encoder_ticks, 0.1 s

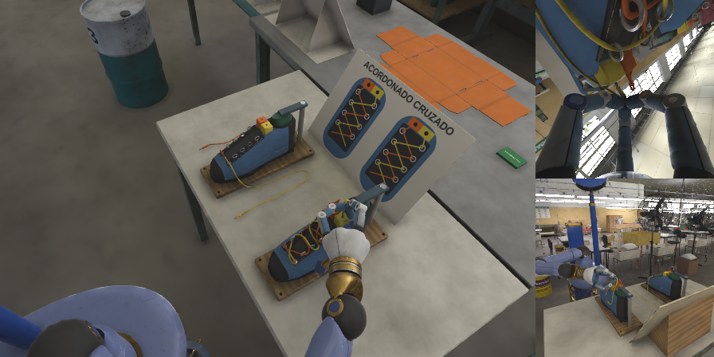R joints 74 94 96 104 -37 24 -89, 646 7 200, 64 76 -12, -36 44 83, 0, tips 0 -9 133, 9 5 133, -4 2 133. Torso joints 452. Base. Camera 279 -277 856, 31 53 -79, 86 -50 0
2889,3114,3140,3235,1627,2318,1038,0,0,-9,133,9,5,133,-4,2,133,452,0,0,2048

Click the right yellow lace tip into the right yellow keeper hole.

2888,3109,3143,3235,1629,2319,1041,0,0,-7,131,5,3,130,0,0,130,452,0,0,2048
